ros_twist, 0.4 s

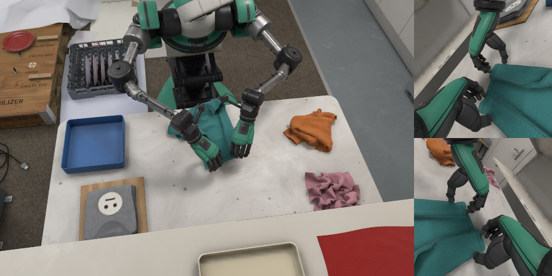R 725 -62 35, 1 0 -100, 67 74 0, 40, tips 15 19 125, 21 75 125, 4 74 125, -12 75 122, -28 77 109. L 691 53 32, 0 0 -100, -87 49 0, 40, tips 15 -19 124, 21 -74 125, 4 -74 125, -13 -75 122, -28 -77 110. Base. Camera 1276 -202 1093, -52 12 -85, 20 98 2

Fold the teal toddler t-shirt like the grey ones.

right_twist: {linear: {x: -0.002, y: -0.001, z: -0.016}, angular: {x: 0.00, y: 0.00, z: 0.00}}
right_gripper: {position: 0.040}
right_thumb: {thumb_x: 0.000, thumb_y: 0.000, thumb_z: 0.000}
right_index: {index_x: 0.000, index_y: 0.000, index_z: 0.000}
right_middle: {middle_x: 0.000, middle_y: 0.000, middle_z: 0.000}
right_ring: {ring_x: 0.000, ring_y: 0.000, ring_z: 0.000}
right_little: {little_x: 0.000, little_y: 0.000, little_z: 0.000}
left_twist: {linear: {x: 0.000, y: -0.002, z: -0.015}, angular: {x: 0.00, y: 0.00, z: 0.00}}
left_gripper: {position: 0.040}
left_thumb: {thumb_x: 0.000, thumb_y: 0.000, thumb_z: 0.000}
left_index: {index_x: 0.000, index_y: 0.000, index_z: 0.000}
left_middle: {middle_x: 0.000, middle_y: 0.000, middle_z: 0.000}
left_ring: {ring_x: 0.000, ring_y: 0.000, ring_z: 0.000}
left_little: {little_x: 0.000, little_y: 0.000, little_z: 0.000}
cmd_vel: {linear: {x: 0.000, y: 0.000}, angular: {z: 0.000}}
